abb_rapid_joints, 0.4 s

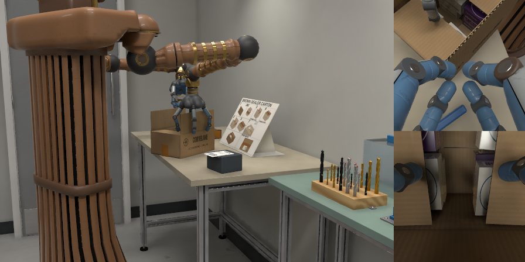R joints 42 97 -104 125 88 -74 126, 535 -118 134, 0 1 -100, 73 -68 -1, 129, tips 0 -73 179, 75 1 179, -1 76 179, -75 0 179. L joints 35 88 -93 79 130 -90 41, 666 86 229, -48 -44 -76, -87 14 47, 20, tips 0 19 179, 19 0 179, 0 -20 179, -20 0 179. Torso joints 368. Base. Camera -1086 -1540 467, 75 64 -16, 65 -76 0
T_ROB_R: MoveAbsJ [41.9,97.4,-104.2,125.2,87.8,-73.6,125.8], vmax, fine, tool0;
T_ROB_R: g_MoveTo 129.5;
T_ROB_R: Set_thumb [0.0,-73.3,178.8];
T_ROB_R: Set_index [75.2,0.9,178.8];
T_ROB_R: Set_middle [-0.5,75.8,179.1];
T_ROB_R: Set_ring [-75.3,-0.2,178.9];
T_ROB_L: MoveAbsJ [35.3,88.5,-93.1,78.9,129.6,-89.8,41.0], vmax, fine, tool0;
T_ROB_L: g_MoveTo 19.7;
T_ROB_L: Set_thumb [0.0,19.5,179.2];
T_ROB_L: Set_index [19.3,-0.1,178.7];
T_ROB_L: Set_middle [0.0,-19.8,178.7];
T_ROB_L: Set_ring [-20.0,0.0,179.0];
Set_torso [367.6];
Set_base [0.0,0.0,0.0];

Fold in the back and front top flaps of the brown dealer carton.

T_ROB_R: MoveAbsJ [41.5,97.6,-104.2,125.1,87.9,-74.0,126.1], vmax, fine, tool0;
T_ROB_R: g_MoveTo 132.6;
T_ROB_R: Set_thumb [0.0,-76.5,179.0];
T_ROB_R: Set_index [77.7,0.0,178.8];
T_ROB_R: Set_middle [0.5,75.8,179.1];
T_ROB_R: Set_ring [-75.9,-0.3,178.9];
T_ROB_L: MoveAbsJ [43.1,87.3,-93.7,90.2,127.1,-82.5,48.1], vmax, fine, tool0;
T_ROB_L: g_MoveTo 20.4;
T_ROB_L: Set_thumb [0.0,19.6,179.2];
T_ROB_L: Set_index [19.8,-0.1,179.5];
T_ROB_L: Set_middle [-0.1,-20.1,178.8];
T_ROB_L: Set_ring [-20.1,0.2,179.4];
Set_torso [366.8];
Set_base [-0.1,0.0,0.0];
